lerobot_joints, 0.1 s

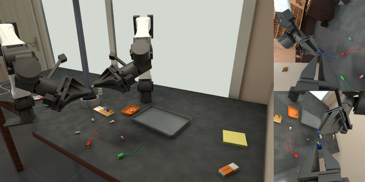R joints 26 9 100 35 40 72, 345 10 212, 1 85 -52, 48 45 75, 13. L joints 18 -8 121 17 35 67, 319 43 227, 16 -92 -36, -26 32 -91, 9. Camera 947 42 444, -90 21 -38, 25 97 -5
{"right_j1.pos": 25.5, "right_j2.pos": 9.0, "right_j3.pos": 99.9, "right_j4.pos": 35.0, "right_j5.pos": 40.1, "right_j6.pos": 72.1, "right_grip.pos": 17, "left_j1.pos": 18.2, "left_j2.pos": -8.2, "left_j3.pos": 120.6, "left_j4.pos": 17.3, "left_j5.pos": 34.7, "left_j6.pos": 67.2, "left_grip.pos": 12}

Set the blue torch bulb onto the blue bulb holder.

{"right_j1.pos": 25.5, "right_j2.pos": 9.0, "right_j3.pos": 99.9, "right_j4.pos": 35.0, "right_j5.pos": 40.1, "right_j6.pos": 72.1, "right_grip.pos": 4, "left_j1.pos": 18.9, "left_j2.pos": -6.9, "left_j3.pos": 119.2, "left_j4.pos": 17.7, "left_j5.pos": 34.8, "left_j6.pos": 67.3, "left_grip.pos": 0}
